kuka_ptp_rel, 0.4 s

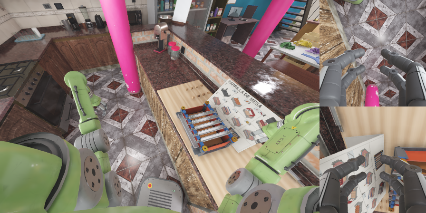R joints 39 -25 96 53 124 146 -32, 420 -460 1148, 20 -11 -97, -41 89 -18, 26, tips 19 -21 147, 18 21 147, -18 21 147, -18 -21 147. L joints 37 -5 85 37 71 -160 -39, 439 464 1114, 0 0 -100, -29 96 0, 29, tips 19 22 147, 18 -22 147, -18 -22 147, -18 23 146. Torso joints 834. Base. Camera 108 14 1675, 62 11 -78, 17 -99 0

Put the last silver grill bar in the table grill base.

R: PTP_REL {A1 10.57, A2 7.39, A3 -6.08, A4 -5.48, A5 3.91, A6 -5.87, A7 -8.69}
R: GRIP(26.2)
L: PTP_REL {A1 -0.05, A2 0.10, A3 -0.10, A4 -0.03, A5 -0.04, A6 0.03, A7 0.01}
L: GRIP(28.3)
